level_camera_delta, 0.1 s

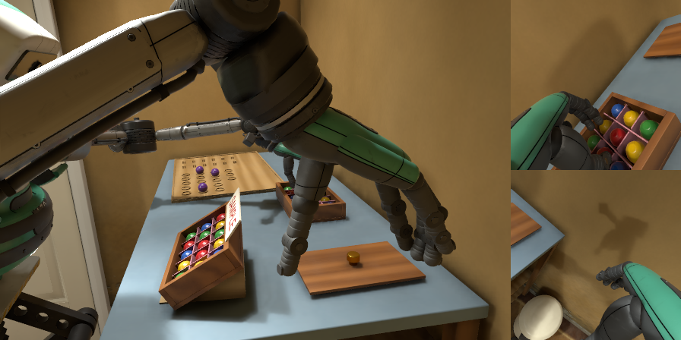R 77 161 285, 0 100 0, 97 0 23, 96, tips 15 -12 123, 21 106 124, 4 106 125, -13 107 122, -28 104 102. L 122 312 903, 24 97 -8, -92 25 31, 38, tips 15 -20 124, 24 -73 126, 6 -74 126, -10 -40 66, -21 -39 59. Base. Camera 377, -1 28 96, 100 5 0

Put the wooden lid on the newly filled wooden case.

R500500500i500500500r500500500 L499505500500500500501t500501500r500500499l500500500 B500500500
